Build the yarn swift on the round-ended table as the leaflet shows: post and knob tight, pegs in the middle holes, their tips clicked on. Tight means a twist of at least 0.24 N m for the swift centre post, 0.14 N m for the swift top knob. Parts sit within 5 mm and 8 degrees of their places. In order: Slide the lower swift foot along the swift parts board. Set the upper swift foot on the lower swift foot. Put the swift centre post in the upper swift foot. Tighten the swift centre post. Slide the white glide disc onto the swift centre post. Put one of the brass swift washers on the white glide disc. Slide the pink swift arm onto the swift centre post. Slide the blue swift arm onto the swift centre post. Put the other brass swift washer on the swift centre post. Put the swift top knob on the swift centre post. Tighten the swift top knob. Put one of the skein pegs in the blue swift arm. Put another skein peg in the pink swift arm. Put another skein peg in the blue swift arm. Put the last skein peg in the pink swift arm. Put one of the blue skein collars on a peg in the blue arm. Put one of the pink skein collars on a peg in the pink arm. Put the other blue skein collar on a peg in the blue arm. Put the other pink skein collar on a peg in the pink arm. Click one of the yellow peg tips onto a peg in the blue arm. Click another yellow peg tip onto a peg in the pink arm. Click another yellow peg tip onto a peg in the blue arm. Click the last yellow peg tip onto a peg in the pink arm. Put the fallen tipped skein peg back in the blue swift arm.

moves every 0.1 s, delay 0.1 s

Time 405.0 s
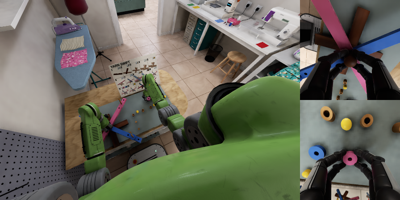C559 R493693369500600500418500443017t518484647i518517647m482519647r482482647e522622298 L422674298501600500431500573007t519512646i518489646m482490645r482510646e445619225

Rt500510497i500491496m500488496r500509496 Li502505498m502502499r502497499
Rt500513496i500484494m500482494r500515494 Li502505498m502502499r502497499
Rt500512495i500483493m500481492r500517493 Li502505498m502502499r502497499
Rm500482493 Li502505498m502502499r502497499
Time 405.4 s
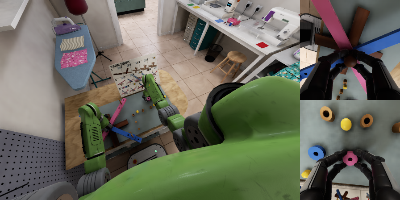C559 R493694369500600500417500443012t519487646i518515646m482516646r482484646e522622298 L422674298501600500431500573008t518512647i518489646m482490645r482510646e445619225

Li502505498m502502499r502497499
Rm500484494 Li502505498m502502499r502497499
R500489499 Li502505498m502503499r502497499
R500475499 Li502505498m502503499r502497499
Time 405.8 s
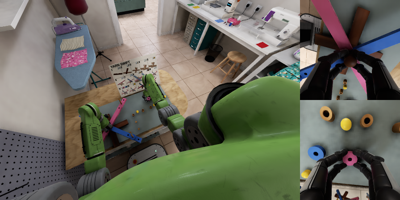C559 R493693369500600500417500443011t519487646i518514646m482516646r482484646e522621298 L422674298501600500431500573008t518512647i518489646m482490645r482510646e445619225

R500460500 Li502505498m502503499r502497499
R499450499 Li502505498m502502499r502497499
R490450496500498499500 Li502505499m502502500r502497499
R477456492500494499500 Li502505499m502502500r502497499
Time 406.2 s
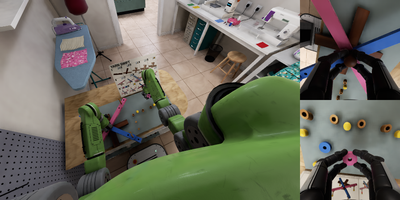C559 R493676369499600501418500443011t519487646i518514646m482516646r482484646e522617297 L422673298501600500431500573008t518512647i518489646m482490645r482510646e445619225

R463465489499491499500 Li502505498m502503499r502497499
R453473486499490500500 Li502505498m502503499r502497499
R449478484500491500500 Li502505498m502502499r502497499
R448480483500491500500 Lt500497499i502504498m502502499r502497499
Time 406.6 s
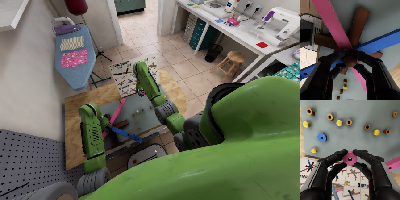C559 R477663364500600500425500434011t519487646i518514646m482516646r482484646e514611298 L422673298501600500431500573008t518512647i518489646m482490646r482510646e445619225

R449480483500491500500 Lt500498499i502504498m501502499r502497499
R449479483500491501500 Li502504498m501502499r502497499
R450480484500491501500 Lt499497499i502505499m502502499r502497499
R449480484499491500500 Li502505499m502502499r502497499
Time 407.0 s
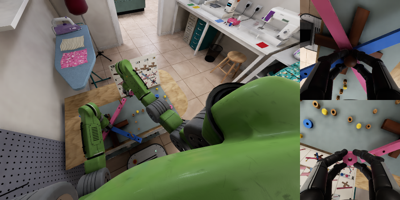C559 R455655357501600501434501424011t519487646i518514646m482516646r482484646e503605299 L422673298501600500431500573008t519513646i518489646m482490645r482510646e445619225

R451480484500491500500 Li502505498m502502499r502496499
R454482485500491501500i501485495m501484494r501516494e471479503 Li502505498m502503499r502497499
R466493488500494501500t498510496i501485495m501484494r501516494e479487501 Li502505498m502503499r502497499
R480505493500497501500i501485494m501484493r501516493e488496501 Li502505498m502503499r502497499
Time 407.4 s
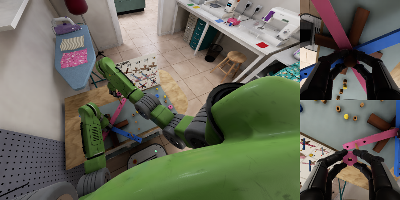C559 R435648351501600500445501417011t519487646i518514646m482516646r482484646e491597301 L422674298501600500431500573008t518512647i518489646m482490645r482510646e446619225

R493510497i501485494m501484494r501516494 Li502505498m502503499r502497499
R498505499i501485494m501484494r501516494 Li502505498m502503499r502497499
Ri501485494m501484493r501516494 Li502505498m502503499r502497499
R501500499i502485494m502483493r502516494 Li502505498m502502499r502497499
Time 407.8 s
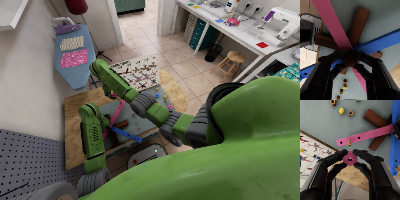C559 R431650350501600500446501416011t519487646i518514646m482516646r482484646e490597301 L422673298501600500431500573008t518512647i518489646m482490645r482510646e446619225

R501500499i502485494m502483493r502516494 Li502505498m501502499r502497499
Ri502485494m502483493r502516494 Li502505498m501502499r502497499
Ri502485494m502483493r502516494 Li502505498m501502499r502497499
R508500495i502485494m502483493r502516494 Li502505498m502503499r502497499
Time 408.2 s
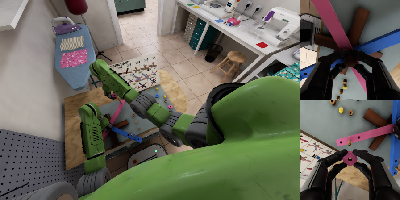C559 R431650350501600500446501416011t519487646i518514646m482516646r482484646e490598301 L422673298501600500431500573008t518512647i518489646m482490645r482510646e446619225

R516500491500500501500i502485494m502483493r502516494 Li502505498m502503499r502497499
R518501489i502485494m502483493r502516494 Li502505498m502503499r502497499
R516501491i502485494m502483493r502516494 Li502505498m502503499r502497499
R510501494499500500500i502485494m502483493r502516494 Li502505498m502503499r502497498
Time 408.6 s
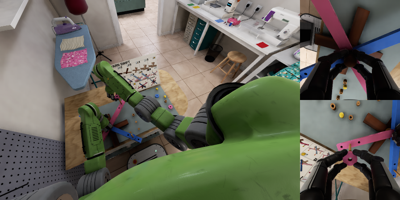C559 R437651346499600501446500416011t519487646i518514646m482516646r482484646e495602297 L422673298501600500431500573008t518512647i518489646m482490645r482510647e445619225

Ri502485494m502483493r502516494 Li502505498m502502499r502497498
Ri502485494m502483493r502516494 Li502505498m502502499r502497498
R500500499i502485494m502483493r502516494 Li502505498m502503499r502497499
Ri502485494m502483493r502516494 Li502505498m502503499r502497499
